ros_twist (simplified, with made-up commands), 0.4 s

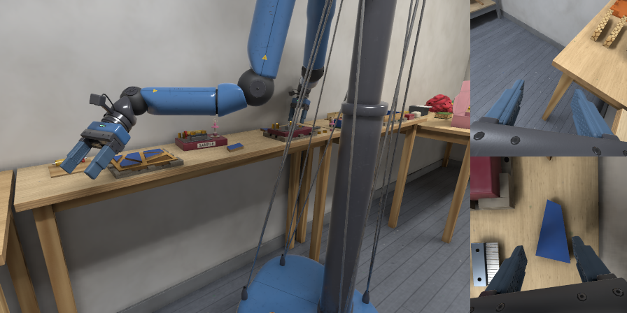R 254 -599 39, 10 32 -94, 95 -31 0, 67. L 400 587 111, -4 82 -58, 100 5 0, 69. Base. Camera -170 926 325, 45 -84 -31, -88 -47 0

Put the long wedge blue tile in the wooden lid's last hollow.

right_twist: {linear: {x: 0.004, y: 0.001, z: -0.038}, angular: {x: 0.00, y: 0.00, z: 0.00}}
right_gripper: {position: 0.067}
left_twist: {linear: {x: 0.000, y: 0.000, z: 0.000}, angular: {x: 0.00, y: 0.00, z: 0.00}}
left_gripper: {position: 0.069}
cmd_vel: {linear: {x: 0.000, y: 0.000}, angular: {z: 0.000}}
